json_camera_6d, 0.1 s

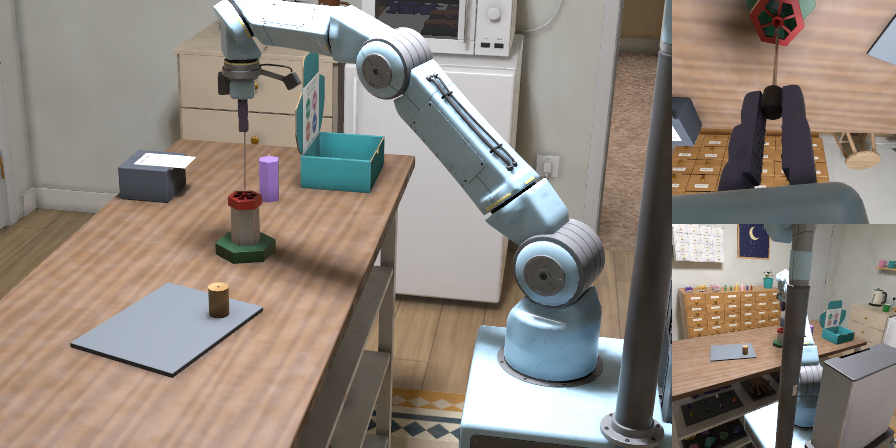R -168 -181 1993, -1 93 38, 7 38 -92, 13. Base. Camera 1700, 1 -93 -38
{"arm": {"position": [-0.168, -0.181, 1.993], "rotation": [0.998, -0.019, 0.064, 0.067, 0.375, -0.925], "gripper": 0.013}, "base": [0.000, 0.000, 0.000]}

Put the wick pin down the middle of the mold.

{"arm": {"position": [-0.170, -0.177, 1.996], "rotation": [0.998, -0.023, 0.053, 0.058, 0.378, -0.924], "gripper": 0.000}, "base": [0.000, 0.000, 0.000]}
